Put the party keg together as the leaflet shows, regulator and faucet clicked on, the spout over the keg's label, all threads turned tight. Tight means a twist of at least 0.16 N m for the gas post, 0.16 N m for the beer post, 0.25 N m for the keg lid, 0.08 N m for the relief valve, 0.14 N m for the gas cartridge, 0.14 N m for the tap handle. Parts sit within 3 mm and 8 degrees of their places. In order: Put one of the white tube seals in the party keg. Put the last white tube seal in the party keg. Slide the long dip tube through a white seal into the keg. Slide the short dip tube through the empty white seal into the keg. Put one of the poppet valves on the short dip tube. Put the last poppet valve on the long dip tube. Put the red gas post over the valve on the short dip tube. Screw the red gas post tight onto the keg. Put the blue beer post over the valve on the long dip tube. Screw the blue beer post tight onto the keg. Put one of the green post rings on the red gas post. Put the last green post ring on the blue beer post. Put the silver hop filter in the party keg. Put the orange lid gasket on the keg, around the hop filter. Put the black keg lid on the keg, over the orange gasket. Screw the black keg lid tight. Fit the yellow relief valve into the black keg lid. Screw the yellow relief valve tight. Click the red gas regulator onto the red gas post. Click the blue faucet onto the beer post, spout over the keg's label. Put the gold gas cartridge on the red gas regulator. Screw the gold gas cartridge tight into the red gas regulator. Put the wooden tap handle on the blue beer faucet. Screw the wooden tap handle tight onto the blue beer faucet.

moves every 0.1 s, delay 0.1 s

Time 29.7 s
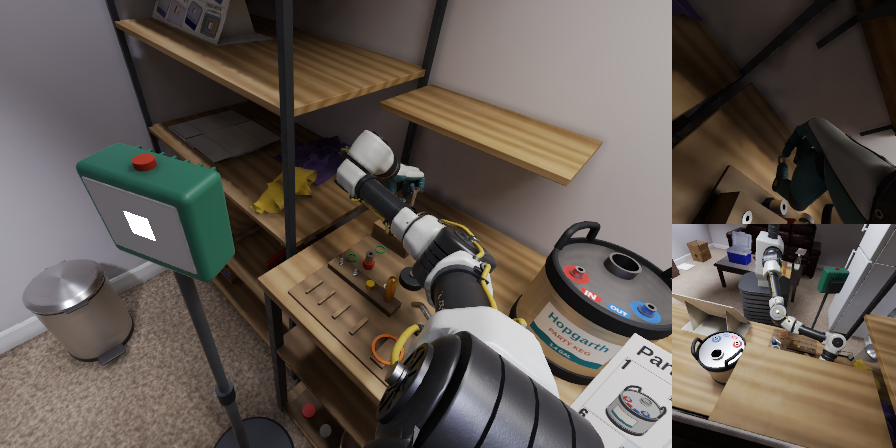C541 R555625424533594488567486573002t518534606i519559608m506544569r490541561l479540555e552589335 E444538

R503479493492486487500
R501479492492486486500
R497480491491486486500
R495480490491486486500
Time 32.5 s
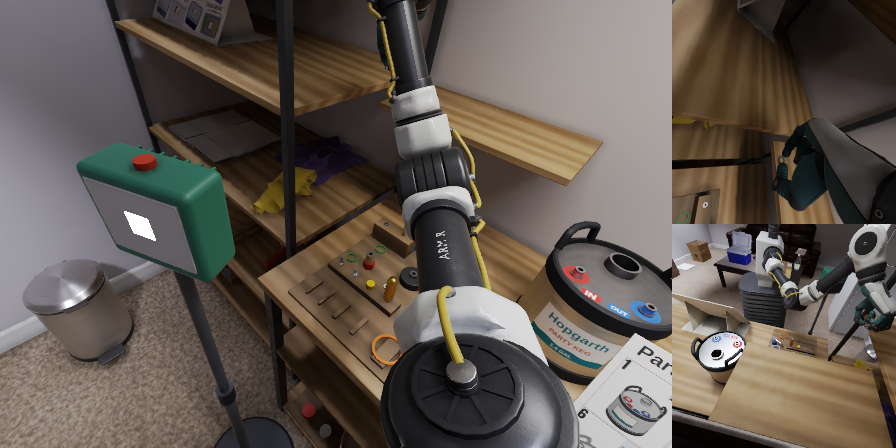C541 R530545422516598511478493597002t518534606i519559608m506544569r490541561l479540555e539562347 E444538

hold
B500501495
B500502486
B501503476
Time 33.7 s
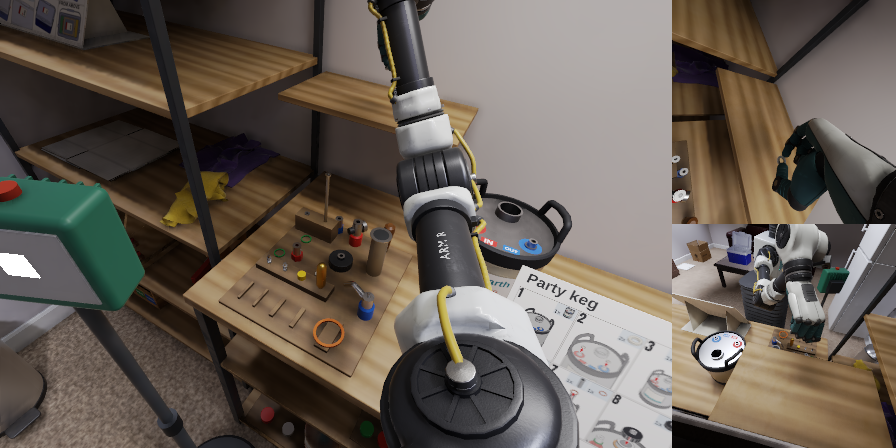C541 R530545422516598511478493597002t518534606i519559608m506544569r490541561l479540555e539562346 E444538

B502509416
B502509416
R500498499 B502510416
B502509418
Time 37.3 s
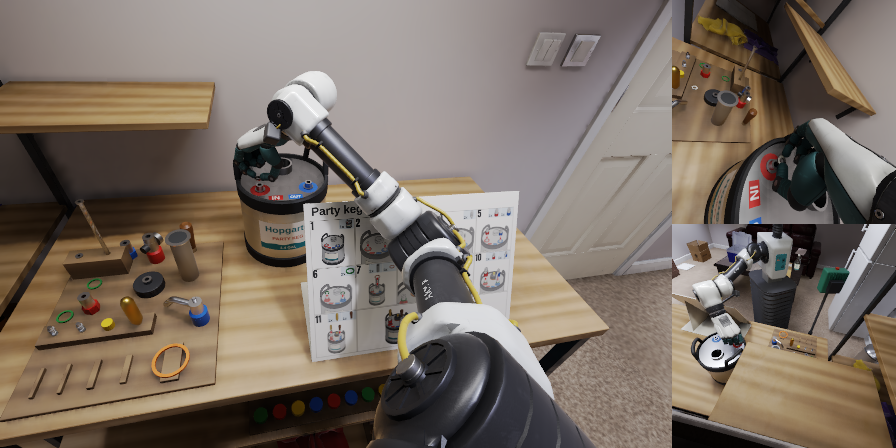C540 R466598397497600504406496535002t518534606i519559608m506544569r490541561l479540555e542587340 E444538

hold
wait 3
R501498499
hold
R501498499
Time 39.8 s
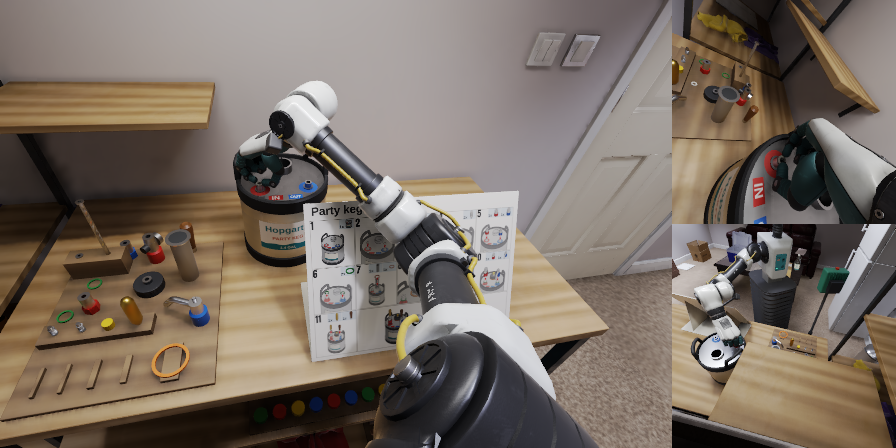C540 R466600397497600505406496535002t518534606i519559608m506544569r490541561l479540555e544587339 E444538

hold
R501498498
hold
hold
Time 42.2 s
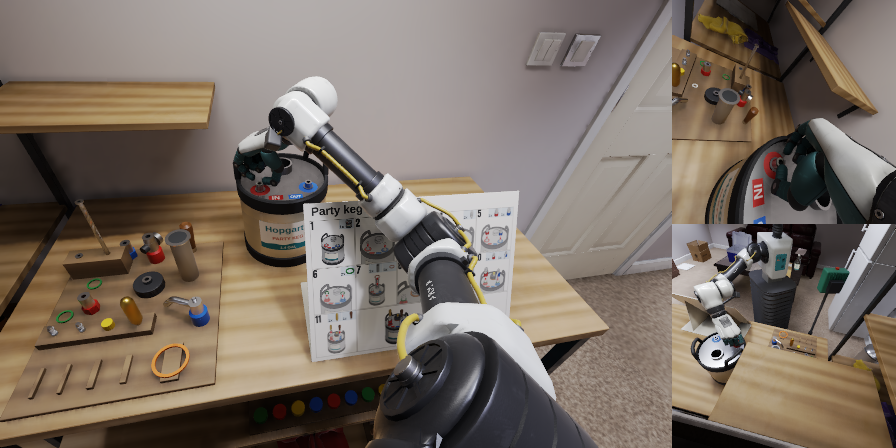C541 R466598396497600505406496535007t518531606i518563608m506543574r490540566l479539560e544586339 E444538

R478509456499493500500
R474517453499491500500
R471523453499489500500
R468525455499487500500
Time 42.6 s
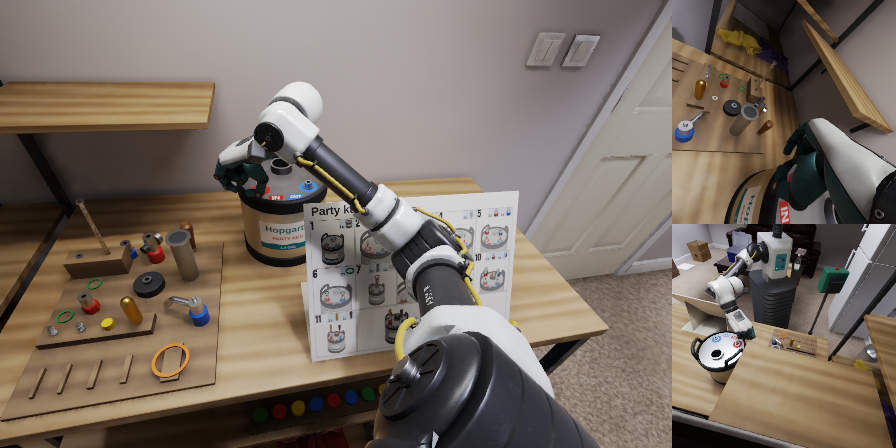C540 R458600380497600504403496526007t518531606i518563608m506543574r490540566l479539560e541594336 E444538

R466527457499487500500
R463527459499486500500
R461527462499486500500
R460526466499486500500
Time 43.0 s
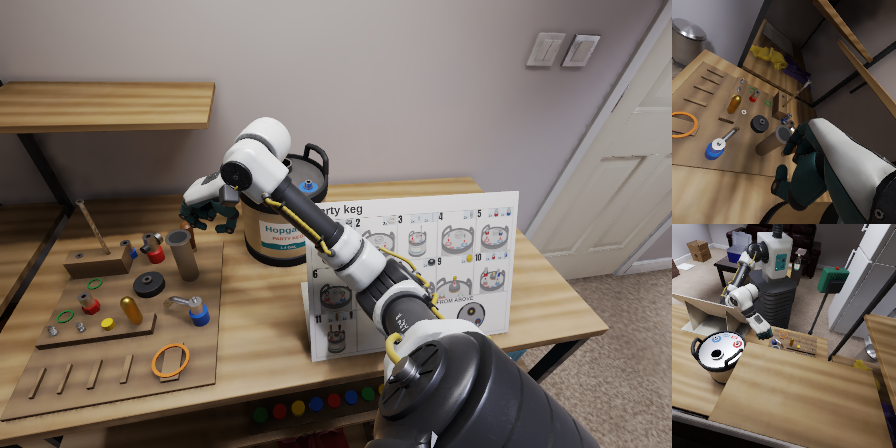C540 R446610366496600502401496511007t518531606i518563608m506543574r490540566l479539560e528607329 E444538

R457526469500485500500
R455526471500484500500
R453526475500484500500
R452527479499484499500
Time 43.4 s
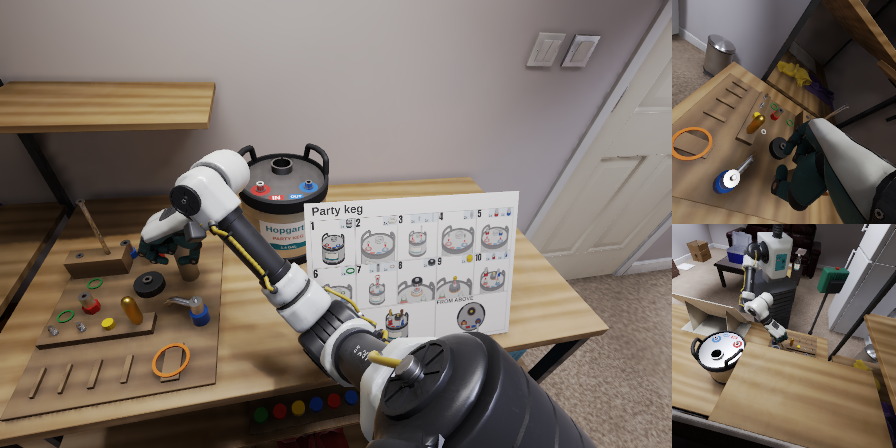C540 R430621354496600501400496491007t518531606i518563608m506543574r490540566l479539560e507617316 E444538

R452530485499484499500
R455533489500485500500
R465538494500490501500
R477539497
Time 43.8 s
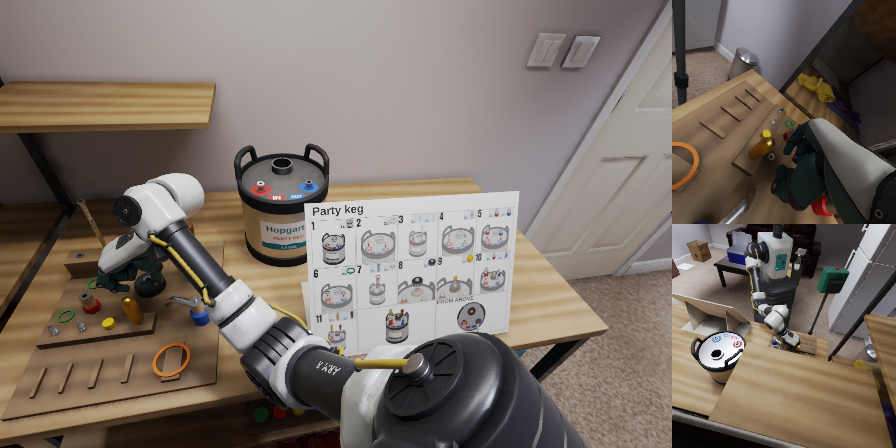C540 R412633348498600498405497470007t518531606i518563608m506543574r490540566l479539560e488615307 E444538

R489533499
R497523499501500500500
R500512500
hold
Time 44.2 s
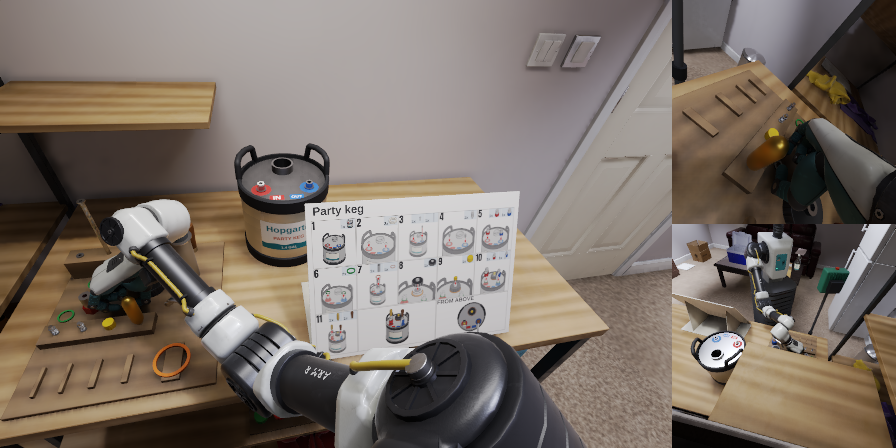C540 R406647347497600498406497466007t518531606i518563608m506543574r490540566l479539560e484614304 E444538

hold
hold
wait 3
R501499498
R500502498
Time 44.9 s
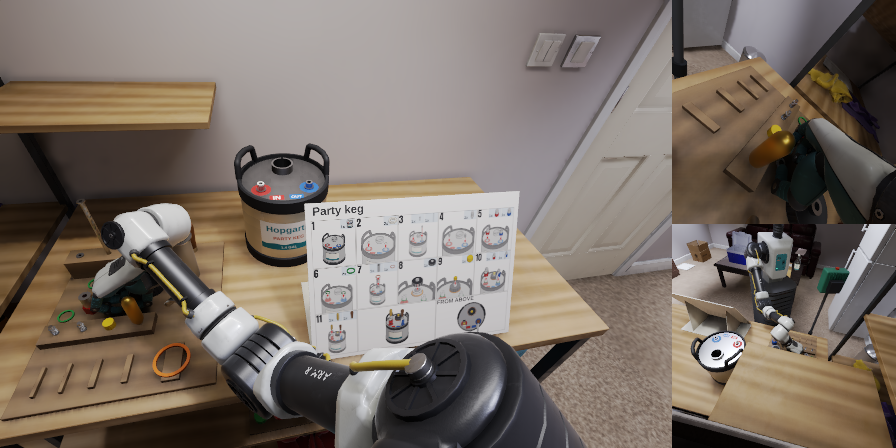C540 R406648347497600499406497466007t518531606i518563608m506543574r490540566l479539560e484614304 E444538

R500503498
R499502499
R500501499
hold
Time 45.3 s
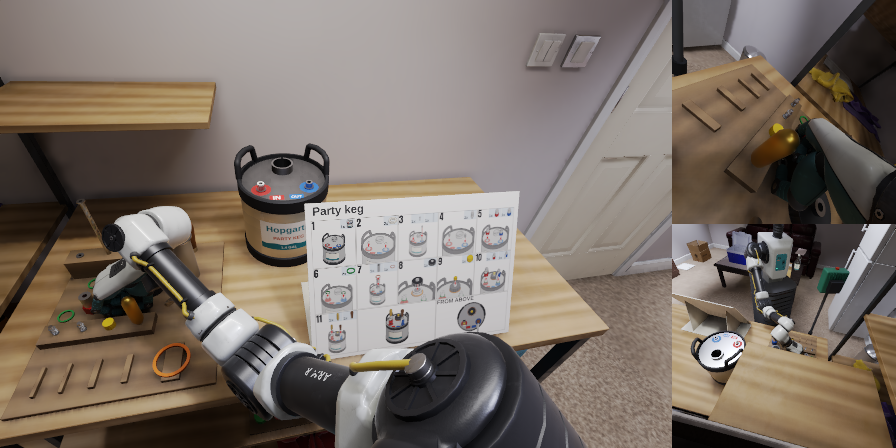C540 R406649347497600499406497466007t518531606i518563608m506543574r490540566l479539560e484614304 E444538

Rt499504500i500495500
hold
hold
Rt500502500i500497500
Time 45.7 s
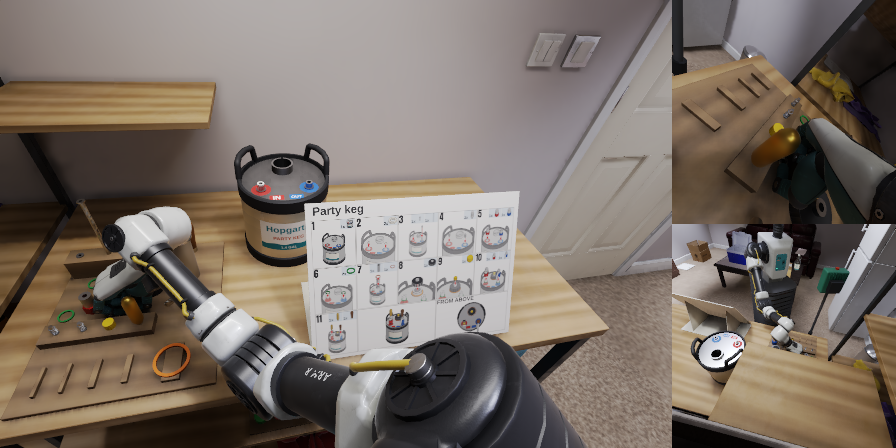C540 R406649347497600499406497466003t517534606i518560608m506543574r490540566l479539560e484614304 E444538

R500499499t501499500i501498499r500500499
R500500499t501500499m500500498r500500497l500500498
Rt501501499i501497498m500500497
Rt500502499m500500497r500500497l501500497
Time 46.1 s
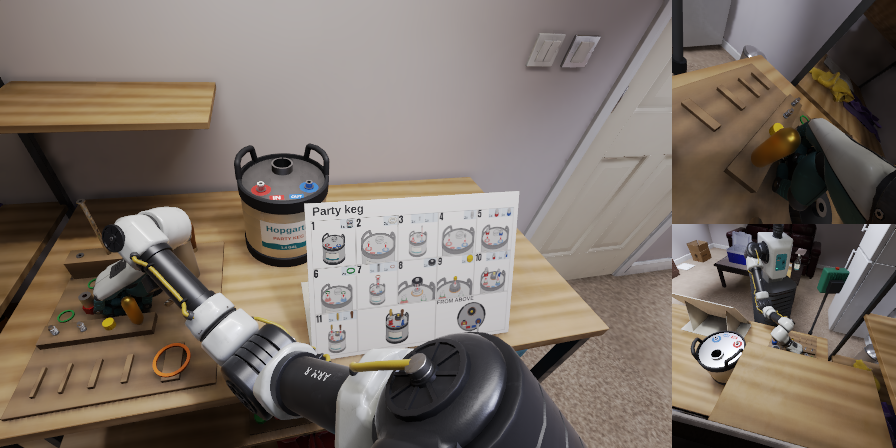C540 R406649347497600499406497466003t518533606i519559608m506543573r490540564l479539559e484614304 E444538

Rm500500497r500500498
Rm500500497r500501498l500501498
Ri500497499
hold
hold
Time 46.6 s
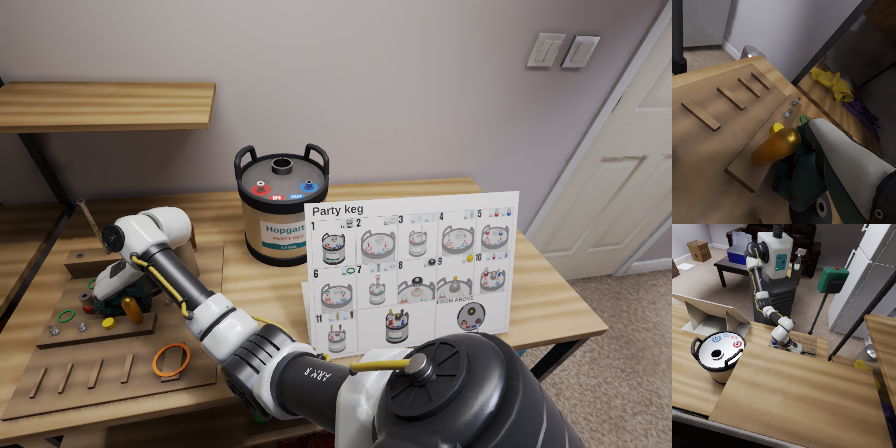C540 R406649347497600499406497466003t518534606i519559608m506543568r490541561l478540556e484614304 E444538

R500493499
R501486499
R504473499
R508464499500501501500
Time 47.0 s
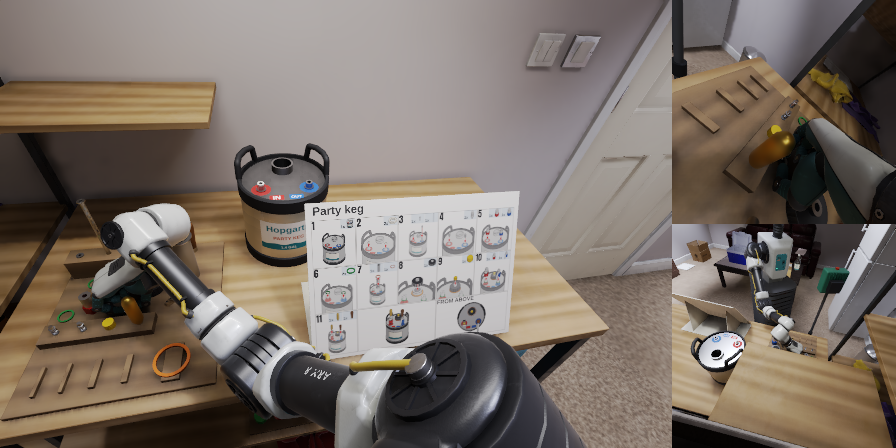C540 R406647347497600499406497466002t518534606i518559608m506543568r490541561l478540556e484614304 E444538

R516461500501506501500
R525465502502513501500
R532471503503518501500
R536475505503520501500
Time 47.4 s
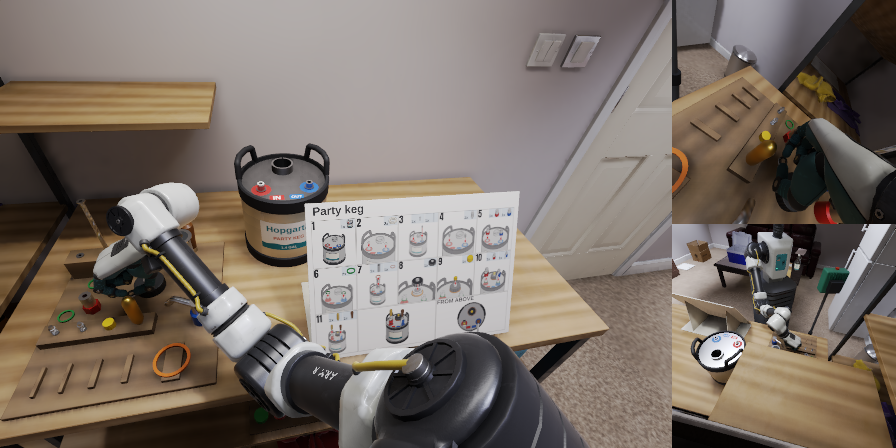C540 R413633348496600501403496476002t518534606i518559608m506543568r490541561l478540555e488616305 E444538

R542476509503520501500
R548475514502518502500
R552472518502512501500
R552471520
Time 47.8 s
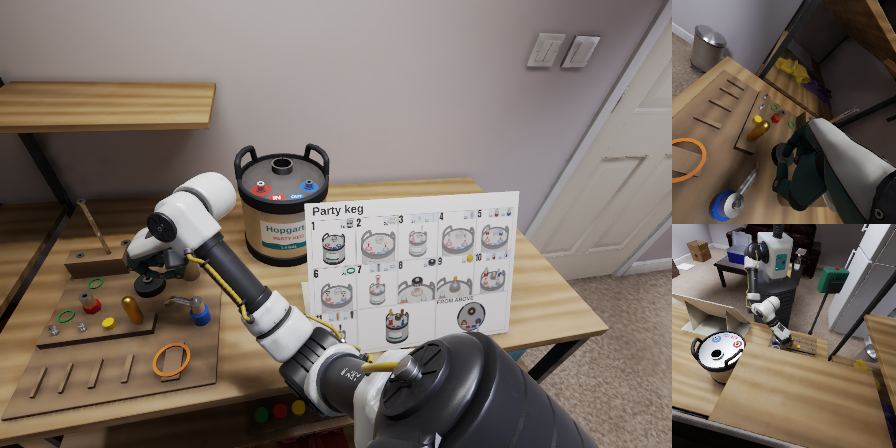C540 R429624353494600506400494501002t518534606i518559608m506543568r490541561l478540556e503621308 E444538

R549470522500498499500
R546471522499493499500
R545470524498488499500
R544468526497485499500
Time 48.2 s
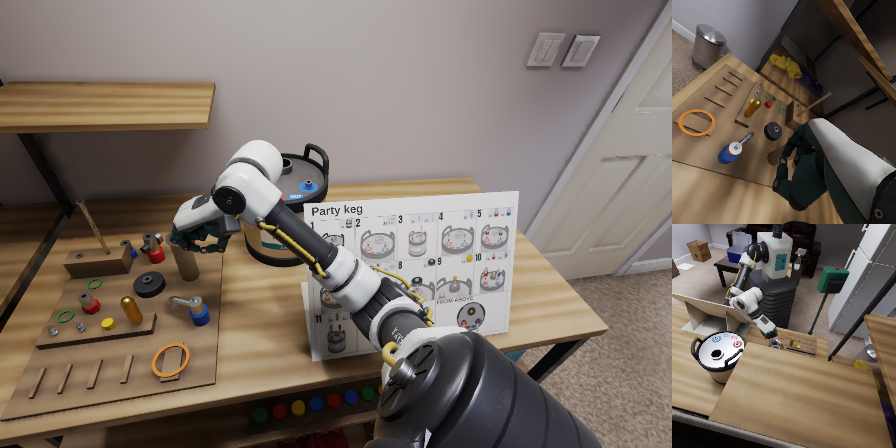C540 R447614361495600506400495498002t518534606i518559608m506543568r490541561l478540556e530611326 E444538

R544466529497483498500
R543465531497481498500
R542465533497483499500
R542465535497487500500
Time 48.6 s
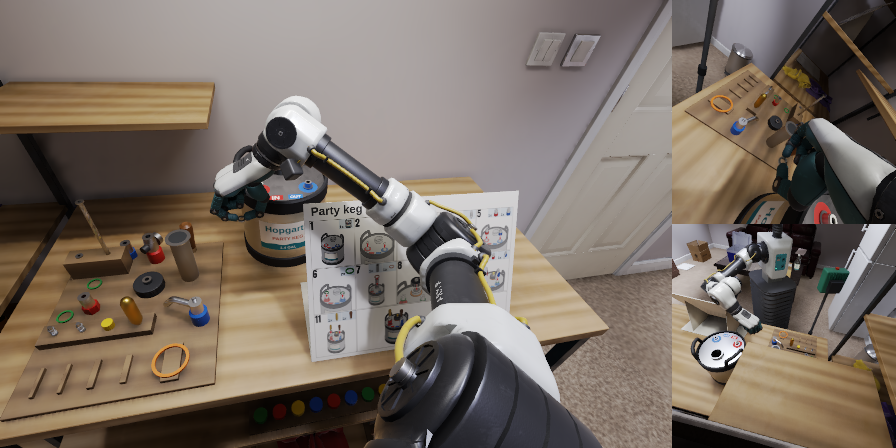C540 R464602372497600502403497475002t518533606i518559608m506543568r490541561l478540556e549585338 E444538

R542467537498492500500
R542470539
R540477541
R539485542
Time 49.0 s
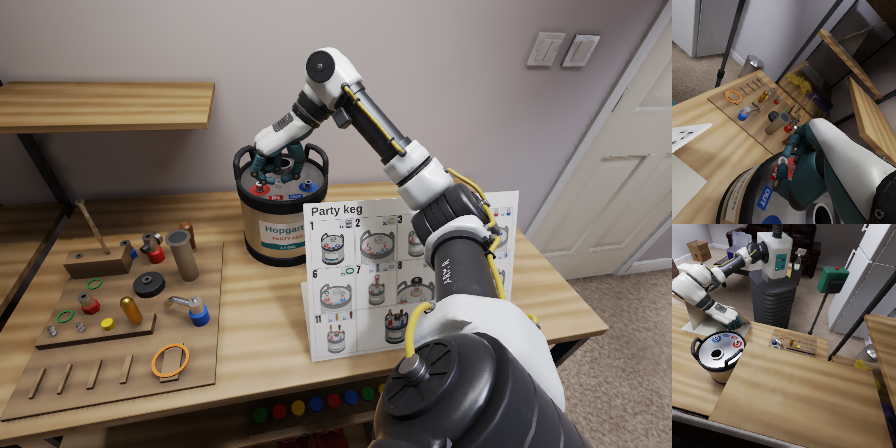C540 R481589390496600499406496466002t518533606i518559608m506543568r490541561l478540555e548574343 E444538

R531502535
R522519525
R512528513
R506526505
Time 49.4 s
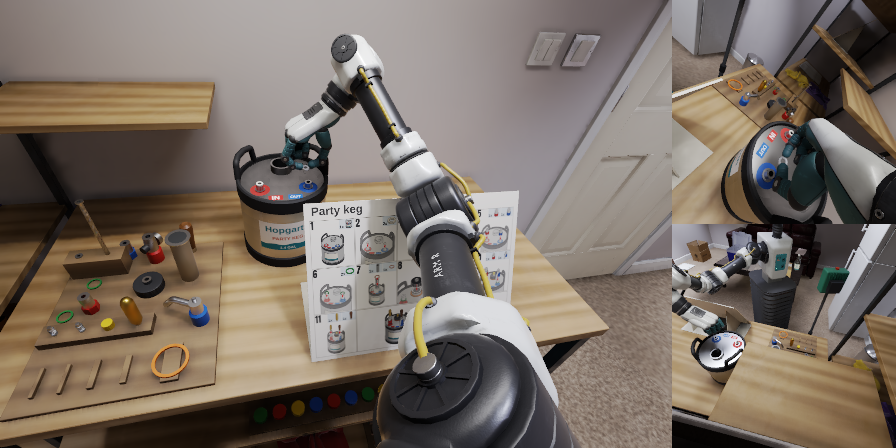C541 R490593400496600498406496466002t518533606i518559608m506543568r490541561l478540555e543573344 E444538

R501516499
R500507498
hold
hold
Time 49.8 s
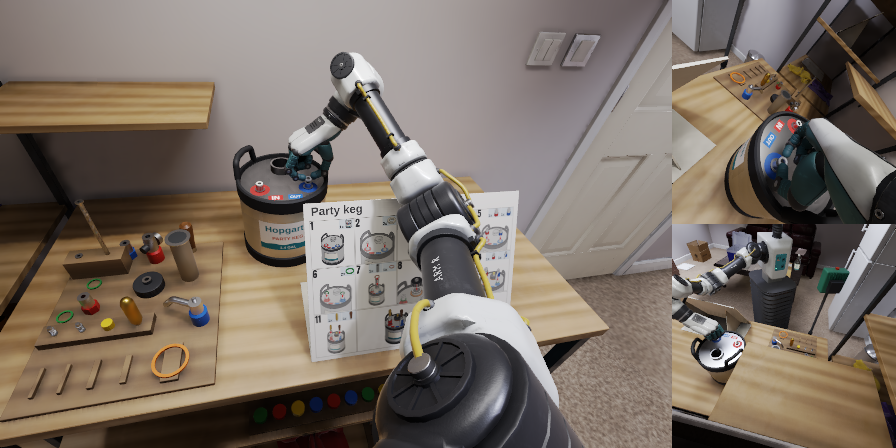C541 R491599401497600499406496466002t518533606i518559608m506543568r490541561l478540555e543575343 E444538

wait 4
R500498498499500499500
R500499499497500498500
R500500499494500497500
R500501499493500497500
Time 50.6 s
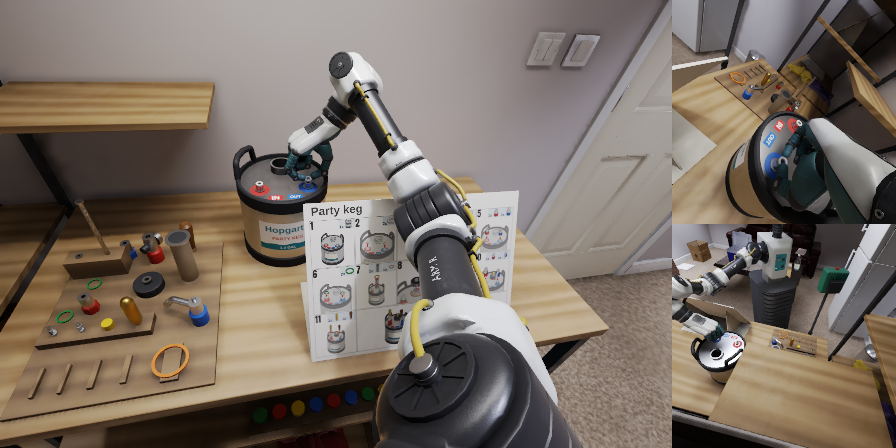C540 R491599401498600497406497466002t518533606i518559608m506543568r490541561l478540555e541576344 E444538

R500501498494500497500
R500501498
R501501498
R501501498
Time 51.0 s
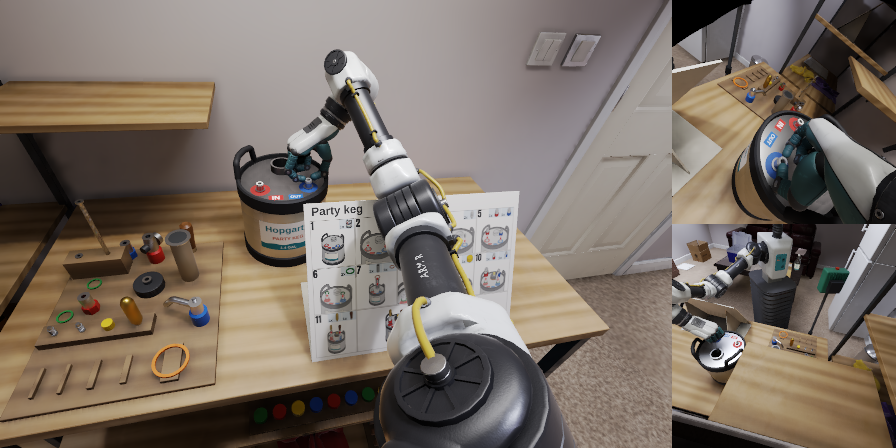C541 R491600401501599490406498467002t518533606i518559608m506543568r490541561l478540556e534576345 E444538

hold
hold
hold
Rt500501500i500499500
Rt499500500i500499500
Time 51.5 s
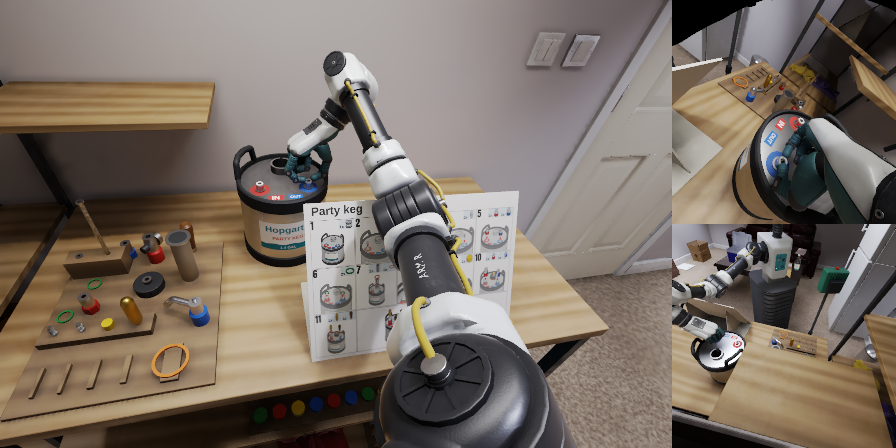C540 R491601402501599490406498467002t518534606i518559608m506543568r490541561l478540555e534576345 E444538

Rt500498500i500502500
Rt500496501i500503500
Rt500497500
Rt500499500i499503500m500500502r500500502l500500501
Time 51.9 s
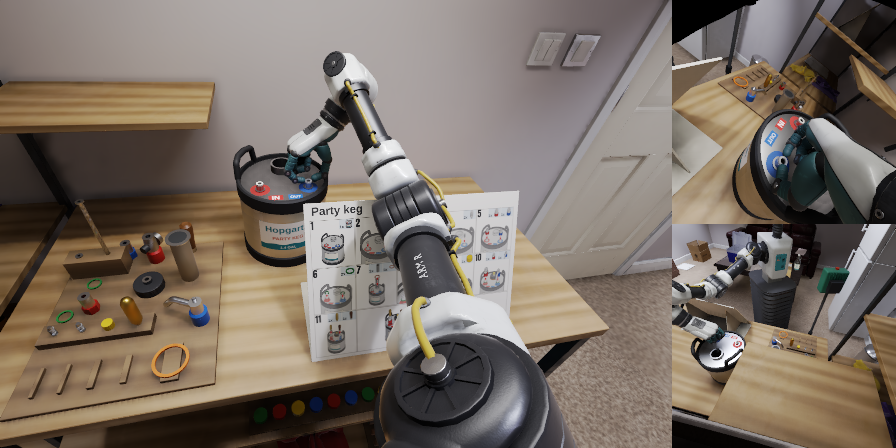C541 R491601402501599490406498467006t517531607i518561608m506543568r490541561l478540555e534576345 E444538

R500498497m500500504l500500502
Rm500500505
Rm500500502r500500502l500500502
Rm500500502
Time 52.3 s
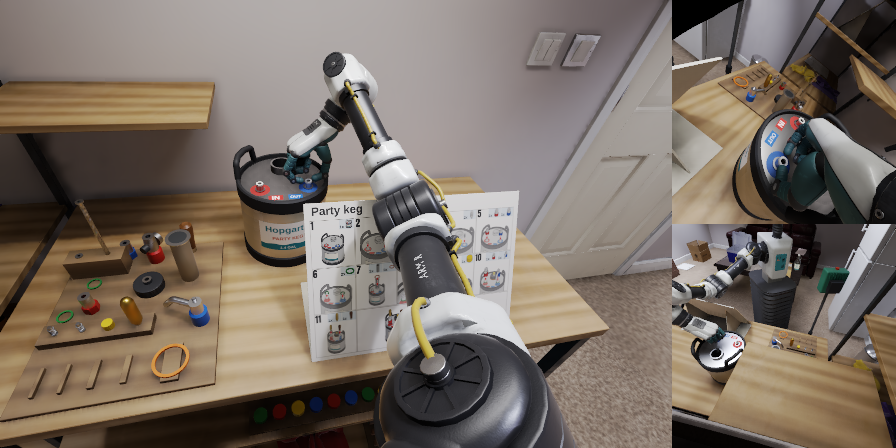C541 R491601401501599490406498467007t517531606i518563608m506543572r490541563l478540557e534576345 E444538

Rr500500502
R501496497m500500502l501500501
R499487495500501500500r500499501
R496476491500502500500
R488469480501506500500l500499501
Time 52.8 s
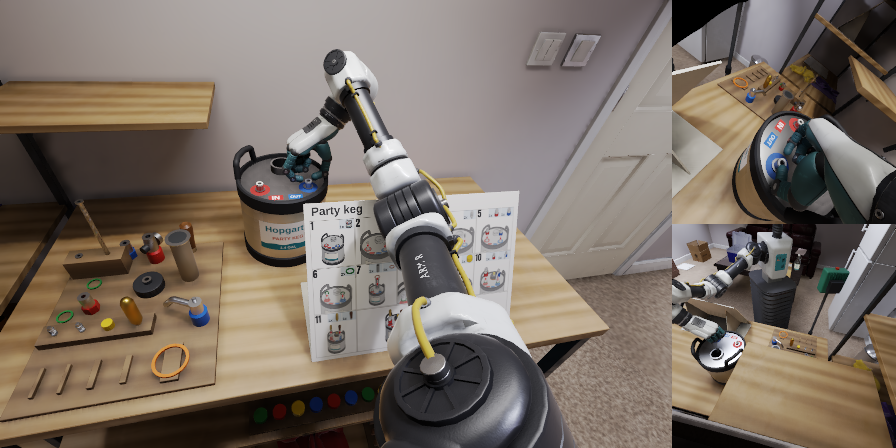C541 R491599401501599490405498467007t517531606i518563608m506543574r490541566l479540559e534576345 E444538

R481469470501509500500
R477468474500512500500
R478467488500512501500
R483470505500511501500
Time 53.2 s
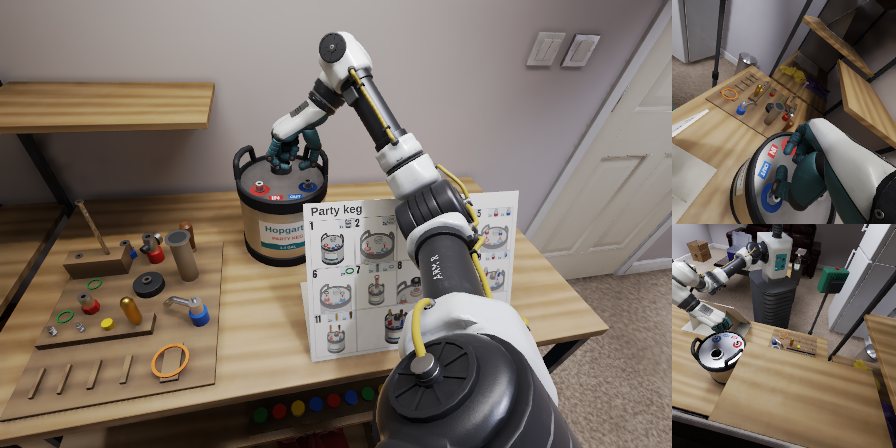C540 R484587393501600491402499479007t517531606i518563608m506543574r491540566l479539560e542574344 E444538

R489476512500509501500
R495485509500506500500
R499493503
hold
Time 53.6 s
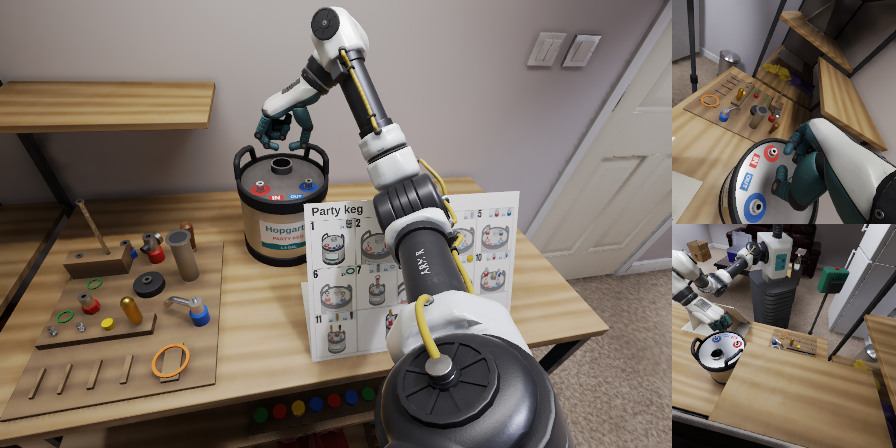C541 R480579396499600490401498489007t517531606i518563608m506543574r491540566l479539560e534573345 E444538

R501498498
hold
Rt500499501i500501502
Rt501493509i499510511m499501512
Rt501478517i501525517m498510531
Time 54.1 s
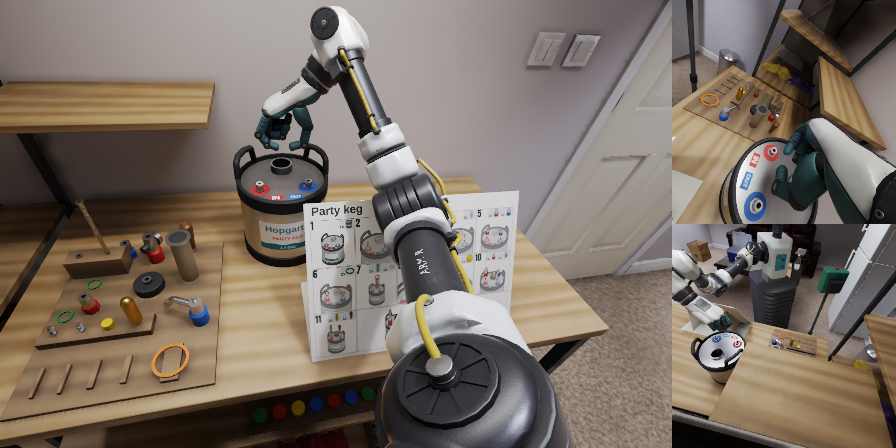C541 R480579397499600491401498490008t517530607i518564609m506543574r491540566l479539560e533573345 E444538

Rt501465516i504536514m499537547
Rt499465508i506531505m500559539
Rt497478501i506517499m502551520
Rt497490498i503506498m502532503
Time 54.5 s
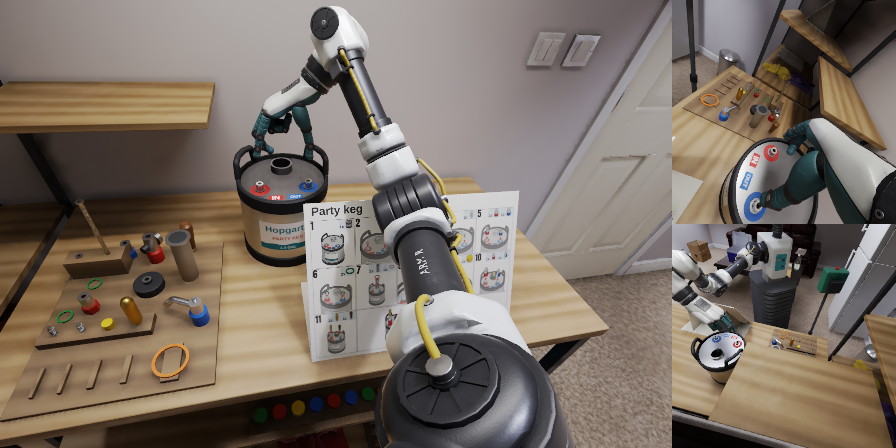C541 R480579396499600491401498489086t518493624i521603625m505586626r491540566l479539560e533573346 E444538

hold
hold
R491494495501501500500t499503501i500499500m500498500
R480490491502502500500t499517501i501490500m500488500
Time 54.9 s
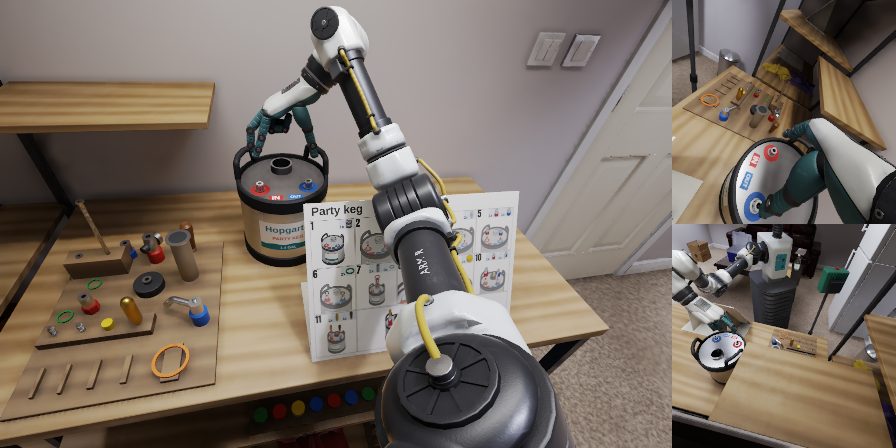C541 R480579396499600491401498490096t515488623i523602626m506606625r491540566l479539560e533573345 E444538

R467486487502503500500
R460485486502504500500m500488500
R454485485502505500500t500511500i500493499m500488500
R453487485502507500500t500514500i500489500m500488500
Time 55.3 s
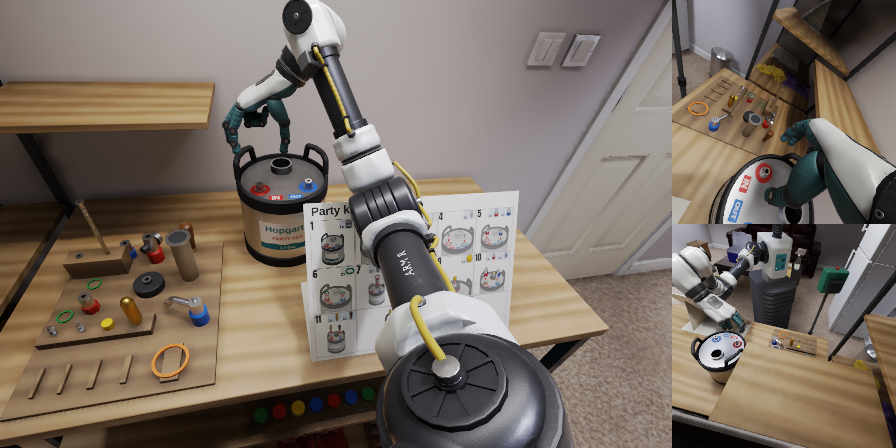C541 R467575393499600493400498494072t515505624i524592626m506592625r491540566l479539560e524575345 E444538

R452488485502508500500t500514500i500489500m500488500
R453490486502509499500t500511500i500489500m500488500
R453492486502509499500t500509500i500488500m500488500
R453494486501510500500t500507500i500488500m500488500
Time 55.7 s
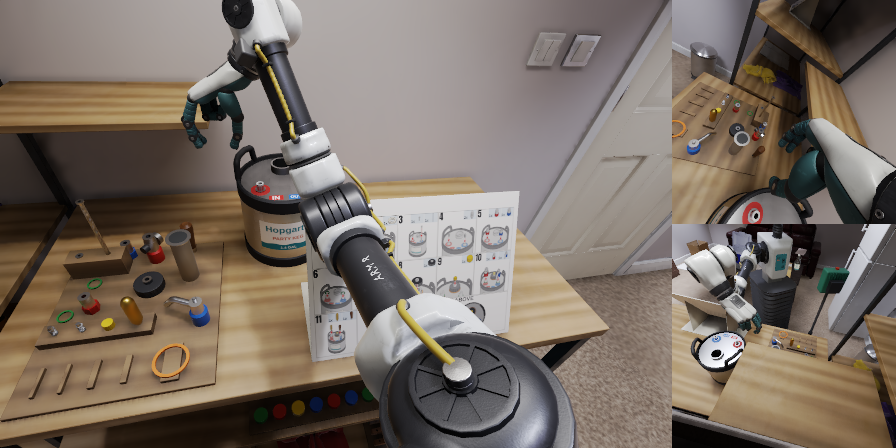C540 R449571388499600495400499505043t515520624i524578626m506577625r491540566l479539560e506577342 E444538

R452496486501511500500t501501500i500498500m500498500l500500499
R452497487502511500500t501503499i499498499m500498499r500500498l500500498
R452499487502511499500t501500500i500498500m500499500r499500500l501500500
R452501487502512499500t500503499i500495499m500496499r500500499l501500499
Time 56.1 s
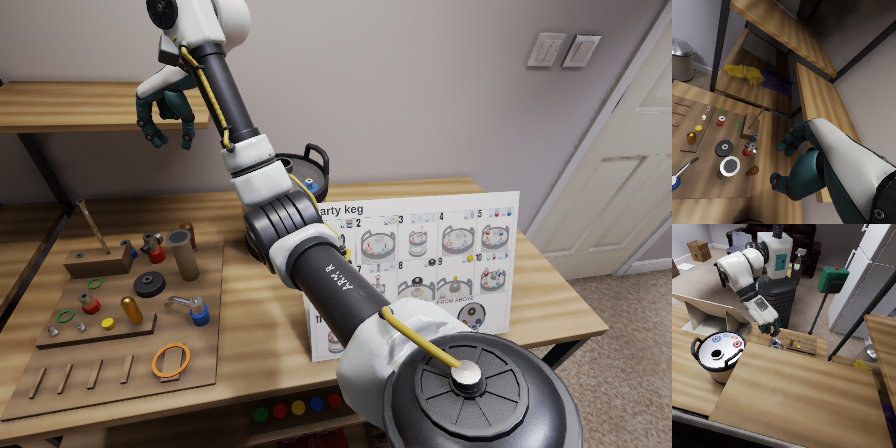C540 R431570383499600497402499519031t515525624i524571625m506571625r491540565l478539559e488577335 E444538

R452503488502513499500t500502500i500496500r500501498l500501498
R452506488502513500500t500501500i500499500m500499500r500500501l500500501
R453508489502513500500t500502500i500499500m500499500r500500501l500500501
R454512489501513500500t500498500i500501500m500501500r500500502
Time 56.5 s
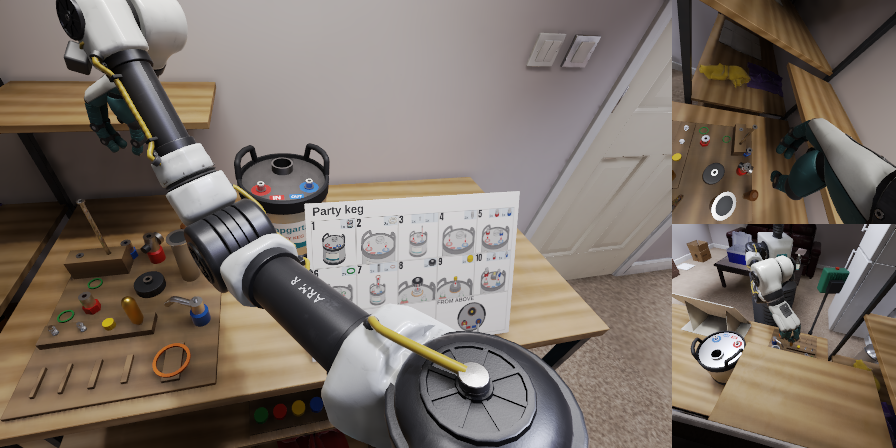C540 R412573379499600499406500535026t515526624i524567625m506567625r490540564l479539558e473575326 E444538

R455516489501513499500t500503500i500498500m500499500r499500500
R457519490501511499500t500499500i500501500m500501500r500500501
R461525490502507500500t500503500i500499500m500499500r500500499l500500499
R467529492t500499500i500501500m500500501r500500501l500500501
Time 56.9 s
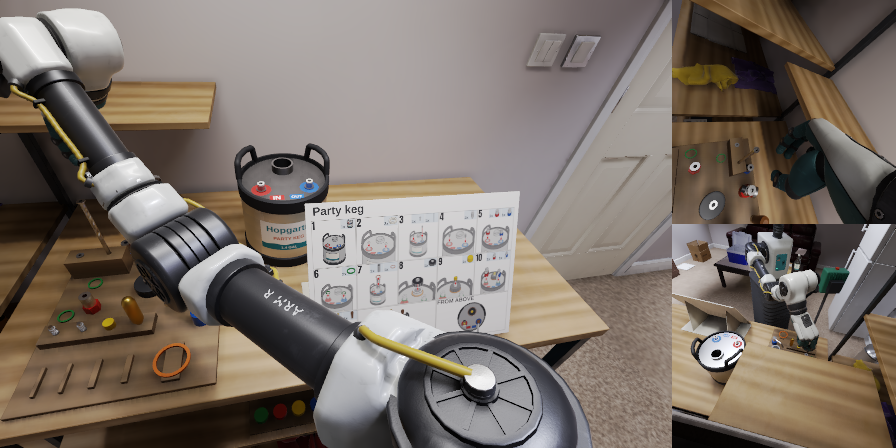C540 R395580376501600499413501549025t515527624i524567625m506567625r490540566l479539559e463572316 E444538

R477533494
R486531497r500500501
R494525498
R499517498
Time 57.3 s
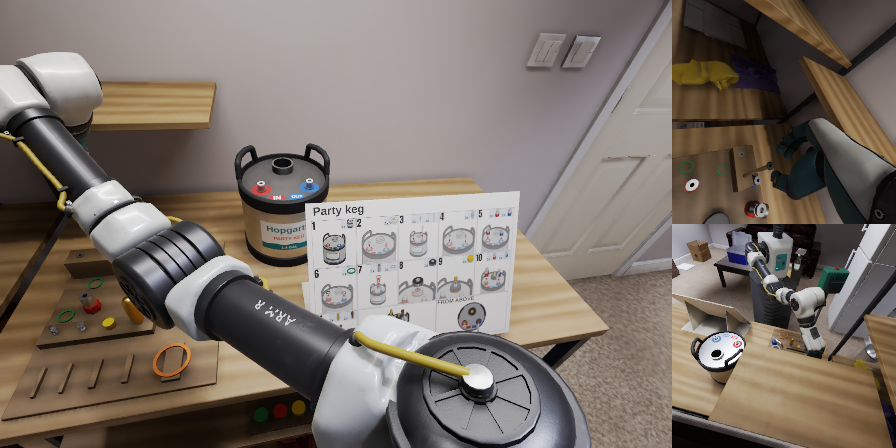C540 R387592374500600500413500550025t515527624i524567625m506567626r490540566l478539560e460573312 E444538

R501508498
hold
hold
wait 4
R501505499
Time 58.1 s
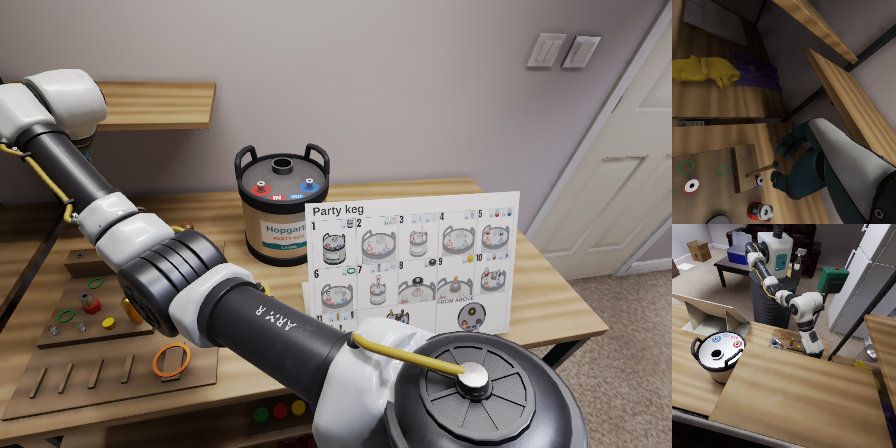C540 R386596374500600501413500550026t515527624i524567625m506567626r490540566l478539560e460576311 E444538

R501511499
R501516498
R501514498
R501509498
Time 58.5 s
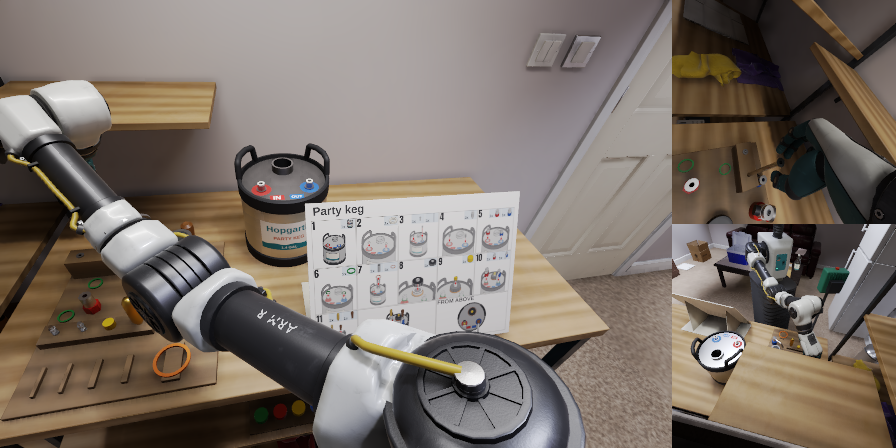C540 R387600374500600501413500550026t515527624i524567625m506567626r490540566l478539560e461579311 E444538

hold
hold
Rt500504500i500496500m500494499
hold
Ri500496500
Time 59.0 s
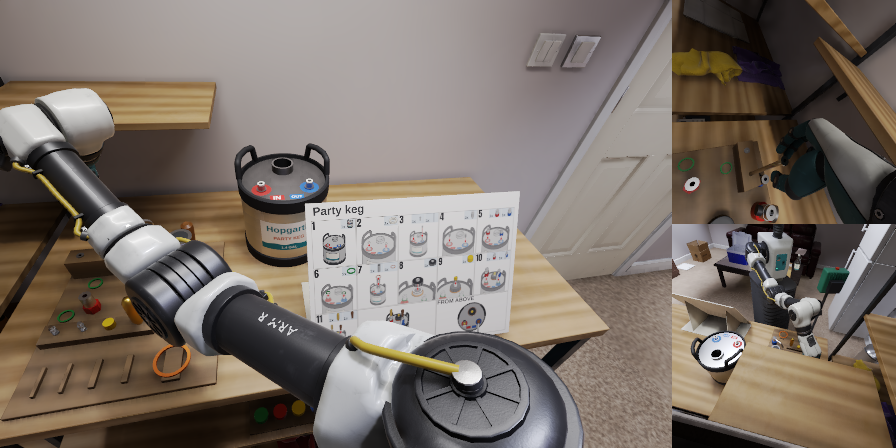C540 R387602374500600501413500550024t515527624i524567625m506566626r490540566l478539560e462580310 E444538

Rt500503500i500496500m500496500
Ri500496500m500496500
Rt499503500i500496500m500496500
Rt499503500i500495500m500496500
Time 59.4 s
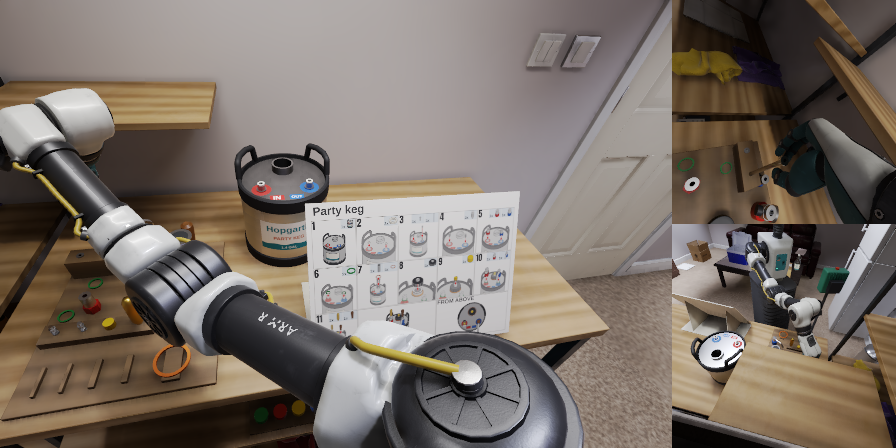C540 R387602374500600501413500550014t516531624i524561625m506560625r490540566l478539560e462580310 E444538

Rt500503500i500495500m500496500
Rt500503500i500495500m500496500
Rt500503500i500495500m500496500
Rt500503500i500495500m500496500
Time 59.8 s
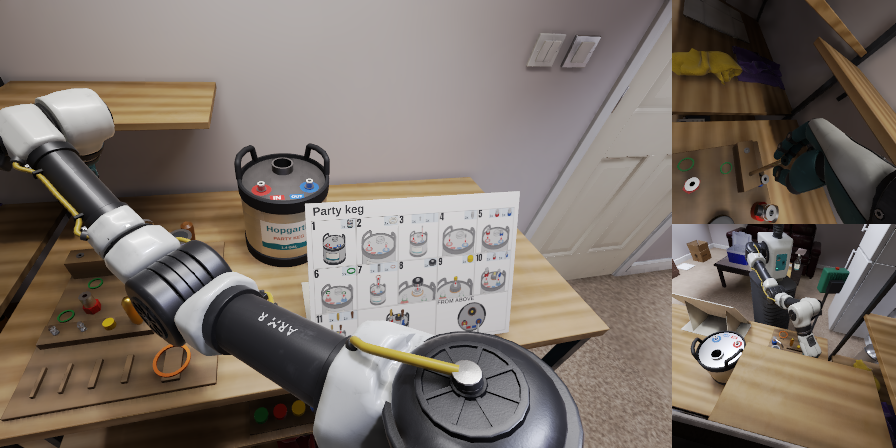C540 R387602374500600501413500550005t515535624i524556625m506555625r490540566l478539560e462580310 E444538

Rt500503500i500496500
Rt500499500i500499500m500500499
Rt500504499i499498499m500499499r500500498l500500498
Rr500500497l501500497
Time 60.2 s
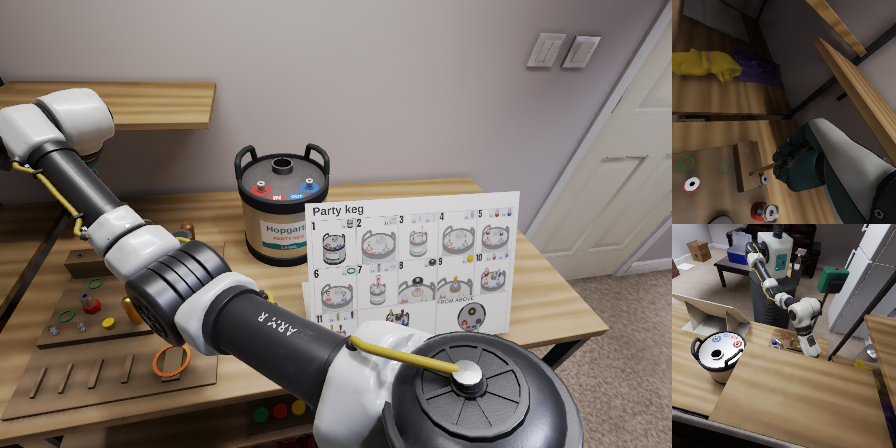C540 R387602374500600501413500550001t515536624i524552626m506552625r490540566l478539560e461580310 E444538

Rt501505499m500498500
Rr500500497l501500497
Ri499497499l500501498
Rr500501498
